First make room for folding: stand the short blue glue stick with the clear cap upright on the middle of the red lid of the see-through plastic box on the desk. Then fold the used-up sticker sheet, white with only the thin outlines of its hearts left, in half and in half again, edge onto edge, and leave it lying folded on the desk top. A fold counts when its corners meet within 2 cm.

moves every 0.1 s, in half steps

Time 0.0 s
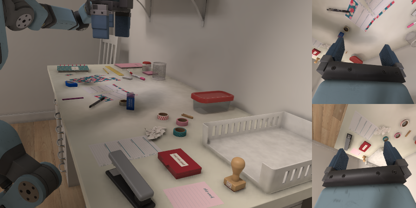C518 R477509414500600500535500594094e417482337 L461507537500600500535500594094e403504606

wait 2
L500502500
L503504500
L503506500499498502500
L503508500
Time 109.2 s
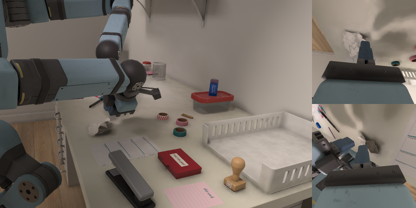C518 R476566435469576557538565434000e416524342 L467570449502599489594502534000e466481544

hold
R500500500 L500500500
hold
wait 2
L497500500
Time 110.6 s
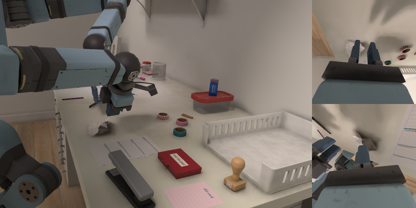C518 R474567433477588541546548425000e417518340 L459565460511599498590491542033e463477550

R486504485471494482500 L452486554515482489500e487512532
R486502485471494482500 L447488548515480489511e494498513
R485504487471494482500 L444490544516480487500e500490500
R485508487471492482500 L447490541514482488500e500488493
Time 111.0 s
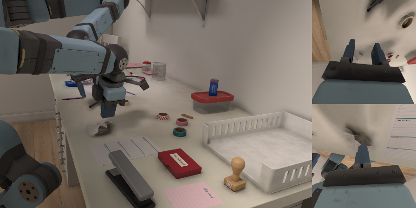C518 R470568430488597520554523419000e418508340 L448563471520597512582477553045e461478555

R488514489471492482500 L467494526507488493500e500492493
R491520491473494483500 Le501498496
R498524496479496488500 L500502500502500501500
R504528498489498492500
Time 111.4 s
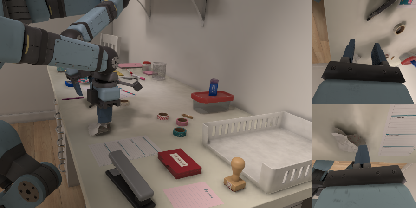C518 R469573428499600502559502419000e420502343 L445562473521597514579474555045e461477554

R507530497
R506530499
R502528501
R495526504
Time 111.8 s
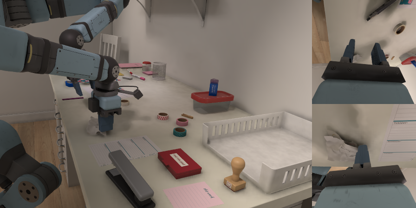C518 R470579428500600501559501419000e420505345 L445562473521597515580474555045e461477554

R493524503
R494522501
R497522500
R497522500
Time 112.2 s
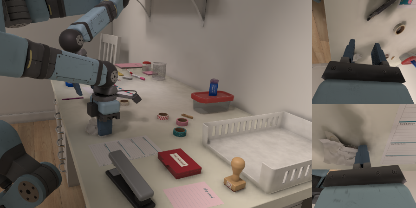C518 R469582428500600501559501419000e420508345 L445562473521597515580474555045e461476554

R497524500
R497522500
R497504500
R497482500
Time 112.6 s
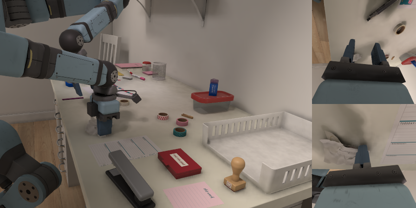C518 R469582428499600501559501419000e420507345 L445563473521597515580474555045e461477554

R499464502500502500500
R498456503498506499500
R497466505498516499500e501472498
R495478507500526500500e502480501
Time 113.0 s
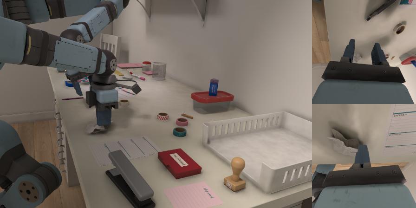C518 R468574429500600500552500414000e420502345 L445563473521597514580474555045e461477554

R494482508502530501500
R494482508500530500500
R497490505500518500500
hold
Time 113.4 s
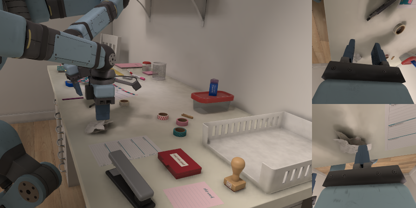C518 R467571431500600501536501407000e420500345 L445562473521597514580474555045e461477554

hold
hold
R490502500500516500500
R480504501500530500500
R477504501500534500500
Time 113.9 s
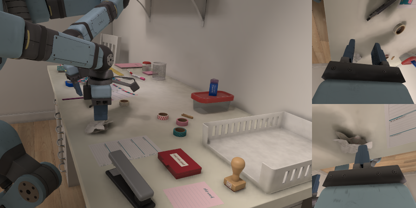C518 R465571431500600501526501403000e420500344 L445562473521597515580474555045e461477554

R477504501500534500500
R482510502500528500500
R487516501500522500500
R497524500500512500500
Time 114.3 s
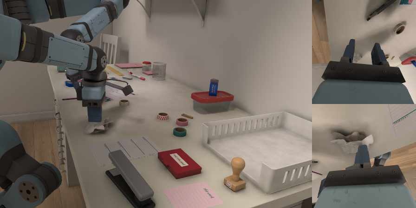C518 R461573431500600501504501400000e420501343 L445562473521597515580474555045e461477554

R506530499
R506532499
R503528500
R502524501
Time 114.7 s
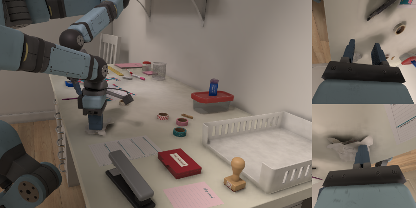C518 R462580431500600501502501400000e420505344 L445562473521597515580474555045e461477554

R500522500
R500522500
R500524500
R500524500499500502500
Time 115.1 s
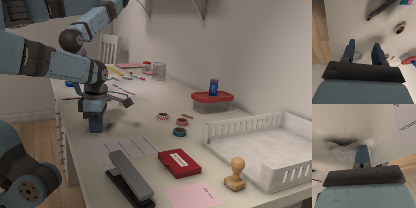C518 R462582431501600501502501400000e420506344 L445562473521597515580474555045e461477554

hold
hold
hold
R500522497500486500500
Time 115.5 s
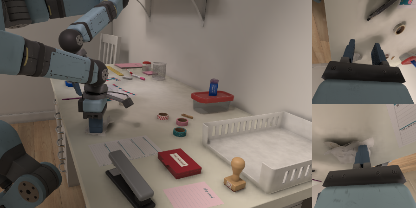C518 R462582431501600501504501400000e420506345 L445562473521597515580474555045e461477554

R498518496499470502500
R498516496499464502500
R495516497499464502500
R495516497499466502500
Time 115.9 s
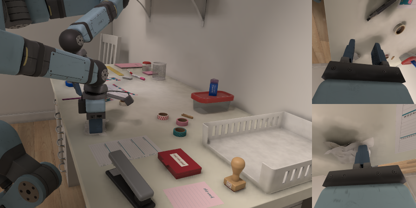C518 R462582431500600501529501404000e420506344 L445562473521597515580474555045e461477554

R496516495499466502500
R495516494499464502500
R495514494499464502500
R495514494499464502500
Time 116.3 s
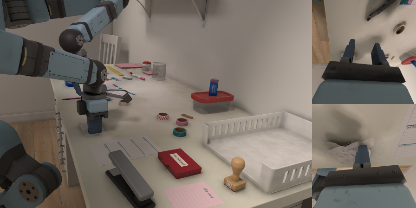C518 R461582430500600501553501415000e420506343 L445562473521597514580474555045e461477554

R496516495500464500500
R496516495500466500500
R495514494497466500500
R495516494497464500500
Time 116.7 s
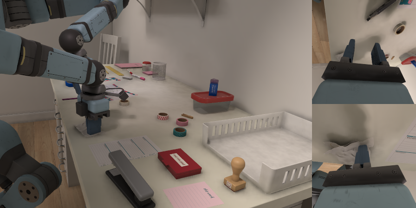C518 R460582429500600501573500432000e420506343 L445562473521597514580474555045e461477554

R496516495499464502500
R495514494499466502500
R496514492499466502500
R497516493499464502500e500496500
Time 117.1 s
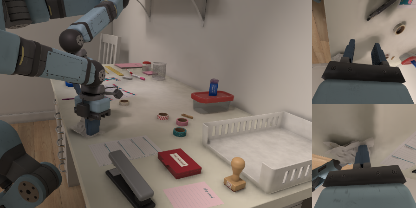C518 R460582429500600501588501453000e419505342 L445562473521597514580474555045e461477554

R496516495497464500500e500498503
R495514494497464500500e500502500
R495516494499464502500
R495516494499466502500
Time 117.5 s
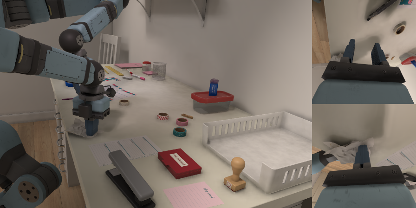C518 R459582428500600501598500479000e419504342 L445562473521597514580474555045e461477554

R495514494499466502500
R495514494500464500500
R496516495500464500500
R496516495499464502500
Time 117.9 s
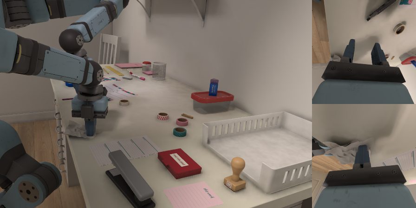C518 R459582428500600501600500505000e419504341 L445562473521597514580474555045e461477554

R496514492497466500500
R496514492497466500500
R496516495499464502500
R496516495499464502500
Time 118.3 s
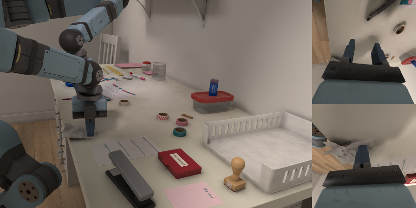C518 R458582427500600500595500531000e419504341 L445562473521597514580474555045e461477554

R496514492500466500500
R496514492500464500500
R497516493499464502500
R497516493497466500500
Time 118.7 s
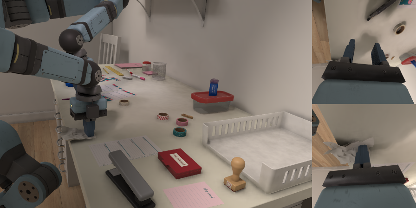C518 R458582426499600500584500555000e419503340 L445562473521597514580474555045e461477554

R496514495498468499500
R496514495500480500500
R499516494499492502500
hold
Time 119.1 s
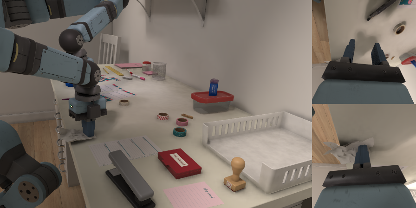C518 R457582426500600500576500565000e419503340 L445562473521597514580474555045e461477554

hold
R500488497500506503500 L493500485502500497500
R498462496500514507500 L482500473505502493500
R501456496501518508500 L479500468505502493500
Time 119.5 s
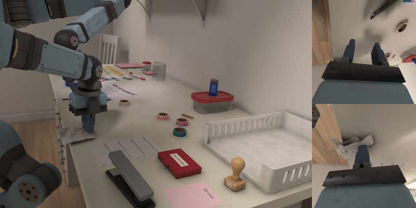C518 R457577425496600500581503559000e418501339 L442562469524596517579471554045e464476548

R498464499503520510500 L479498468505502493500
R500478500502526514500 L479500468505502493500
R501490498501530516500e498500496 L479500468506502492503
R500494497502530514500e500502500 L480500469503502492500
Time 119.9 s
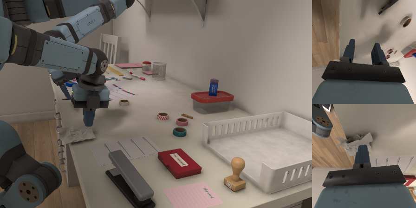C518 R457573425488599503589510544000e418500338 L438562463529594519578465552045e469476533

R498494496504530515500 L480500469503502492500
R500498497504530515500 L479500468505504493500
R500500497503530517500 L479500468505504493500
R500496497501530516500 L480500469503502492500
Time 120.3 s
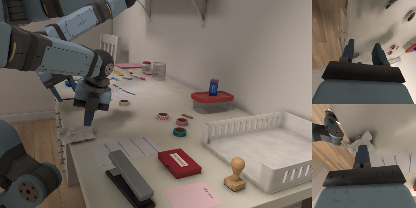C518 R457572424476596511596522520000e418503337 L433562455536591522577458548048e472476518

R498496499502530514500 L480500469505502493500
R498498499504530515500 L481500467505502493500
R500500497504530515500 L484502467506502492500e498496430
R501500498502530514500 L489502468506502492500
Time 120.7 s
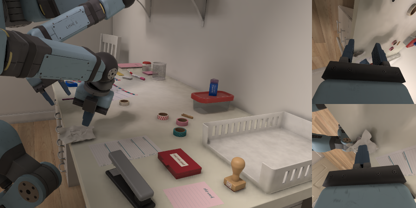C518 R457571424469593519595532498000e416506334 L429562448541588525575452545048e472476502

R501498498502530514500 L491502467503502492503
R501496498504530515500 L493504468502502494500
R501498498503530517500 L496506468505502493500
R501500498503530517500 L500508466505502493500
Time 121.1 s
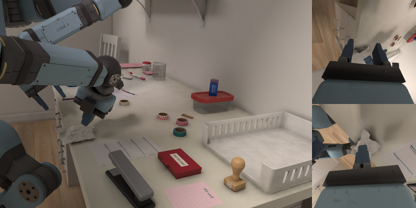C518 R457571424463588529587544477000e415509332 L428563440546585527573447543051e471477490

R501498498502530514500e495502489 L501508467505502493500
R501498498502530514500 L504508466505502493500
R500498500504530515500 L507510466502502494500
R501498498504530515500 L510512465502502494500
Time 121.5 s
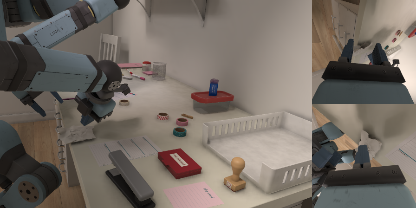C518 R457570423462583540574554459000e414510329 L429565433551581528571442540051e469478481

R501498498501532516500 L511512466505502493500
R501498498501532516500 L513512465505502493500
R501498498504530515500 L513512465502502494503
R503498500504530515500 L513512465502504494500
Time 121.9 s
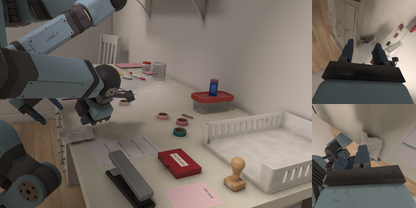C518 R457570423463579550558561446000e411512325 L432567426554578530569438538051e467480473

R504498498504530515500 L511512464505504493500
R502498497502530514500 L510512465505502493500
R501498498502528514500 L510510468503502495500e487502469
R501500498501516508500 L508506481
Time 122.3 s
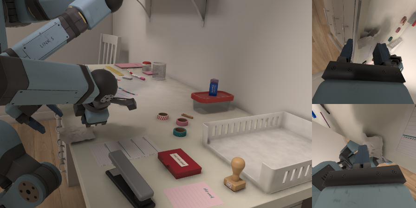C518 R458569422467573560535568436000e409514321 L434570418559575531566434534054e465482466

R500500500500504503500 L503502495500500497500
L500500500
L500500500500500500500
R501504498 L500502500
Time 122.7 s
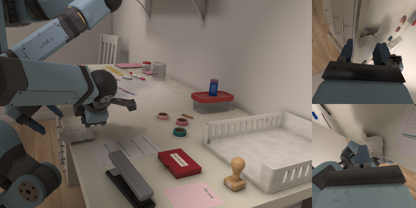C518 R458569422467573560535569436000e409514321 L435570417559574531566433534054e464482465

R505518496502500501500 L504516505500506500500
R507534493 L506530509500512500500
R509538491502500501500 L507534510500514500500
R506534492 L509534509500514500497
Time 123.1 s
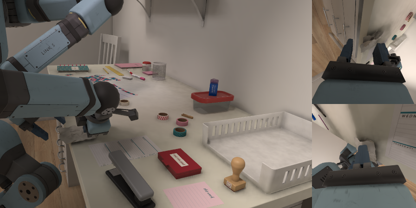C518 R460576421466572561534570437000e408519322 L436576419562574526568433529054e465484465

R503528495 L509532509500514500500
R501524498 L511528508499514502500
R500520500 L514518508500508500489
R500516500 L513508506500502500477
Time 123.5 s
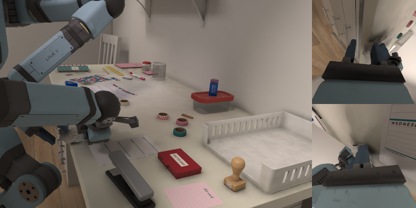C518 R460580421466572561534570437000e408522323 L439581421564574521571433523030e466486467

R498512499 L515502506
L515500506e503490510
R500512500500500500500 L510500502
hold
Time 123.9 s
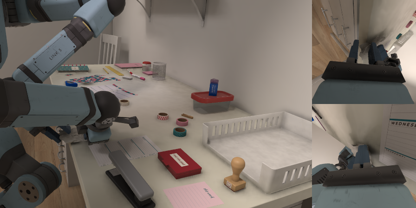C518 R460580421466571562534570437000e408522323 L441581422563574521571433523028e466485469

hold
L502500501500500500490
L502500501500500500490
L501502498500500500490
L501502498500500500491
